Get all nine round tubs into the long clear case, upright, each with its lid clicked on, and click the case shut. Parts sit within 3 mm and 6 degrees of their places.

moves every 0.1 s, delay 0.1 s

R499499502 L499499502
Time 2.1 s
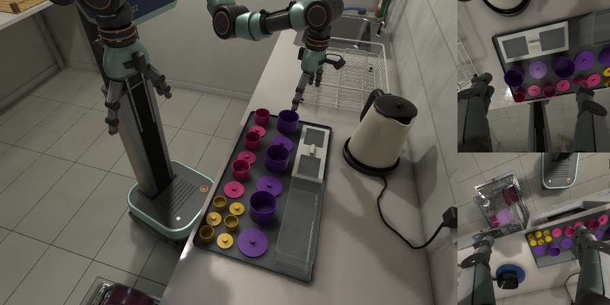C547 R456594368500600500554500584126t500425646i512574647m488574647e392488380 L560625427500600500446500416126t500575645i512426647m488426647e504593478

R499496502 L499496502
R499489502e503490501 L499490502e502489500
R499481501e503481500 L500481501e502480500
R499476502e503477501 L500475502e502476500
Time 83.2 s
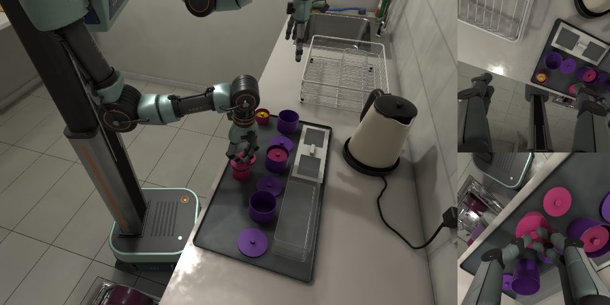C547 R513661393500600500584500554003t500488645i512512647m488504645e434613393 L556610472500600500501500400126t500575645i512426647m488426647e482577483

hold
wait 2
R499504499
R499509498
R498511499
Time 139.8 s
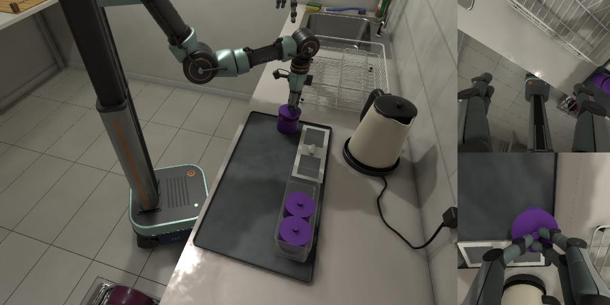C547 R559657450500600500530500595000t500491645i512514647m488502644e480605435 L560610545500600500521500402126t500575645i512426647m488426647e484578541

R499512499
R499512500
R499511501
R498512500
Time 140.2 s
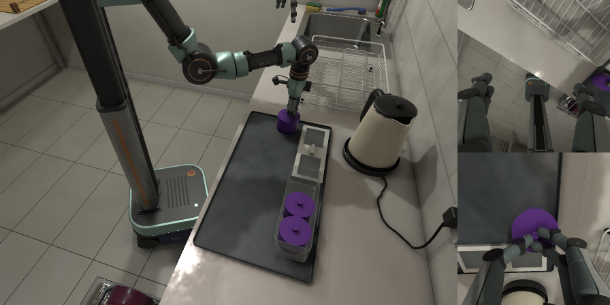C547 R559662449500600500530500595000t500490645i512513646m488502644e480605435 L559610545500600500521500402126t500575645i512426647m488426647e484577541

R498515500t500508497i500493498m500499500
hold
hold
R498509500
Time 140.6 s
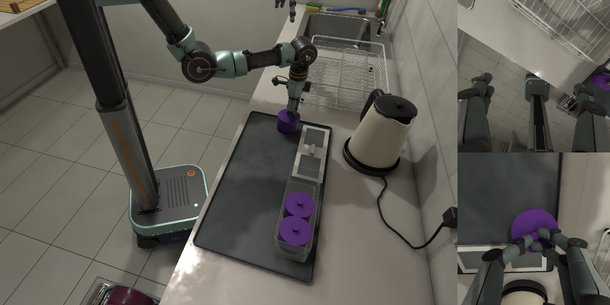C547 R559662449501600500530500595000t500490644i512514646m488502644e481605435 L559610545500600500521500402126t500575645i512426647m488426647e484577541

R498504500
R498501500
R498499500
R498498500
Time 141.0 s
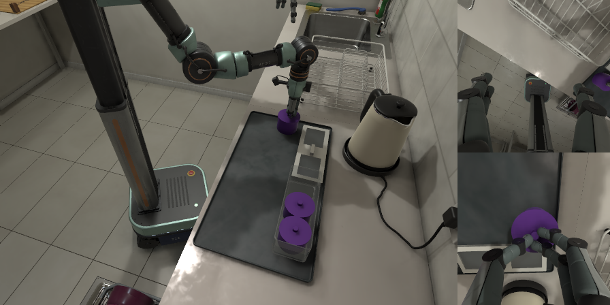C547 R559662449500600500530500595000t500490645i512514646m488502644e480605435 L560610545500600500522500402126t500575645i512426647m488426647e484577541

hold
hold
hold
R499498501
R499496501
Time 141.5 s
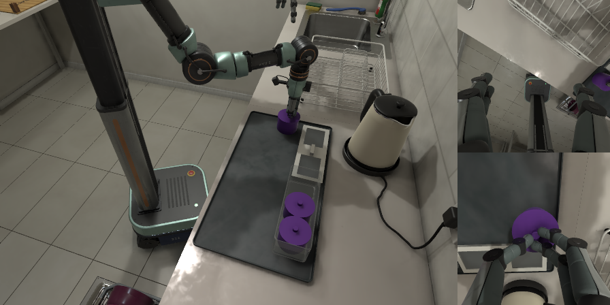C547 R558662449500600500530500595000t500491645i512514647m488502645e480605435 L560610545500600500521500402126t500575645i512426647m488426647e484577541

R499495501
R499494500
R498494496501500500500
R498494491i500490496
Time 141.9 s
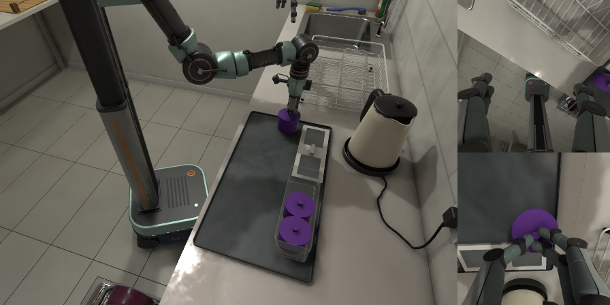C547 R558660449500600500530500595000t500491645i512515647m488502645e480605434 L560610545500600500521500402126t500575645i512426647m488426647e484578541

R499492482
R499489474
R499485465
R498481459
